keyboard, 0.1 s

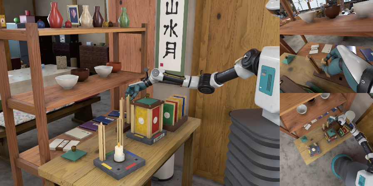R -62 452 1455, -36 71 -61, -86 0 51, 6, tips 15 31 124, 16 60 125, 6 44 69, -10 40 61, -21 39 55. Base. Camera 640, 0 27 96, 100 -1 0

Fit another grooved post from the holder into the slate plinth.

> a1 r2 x6
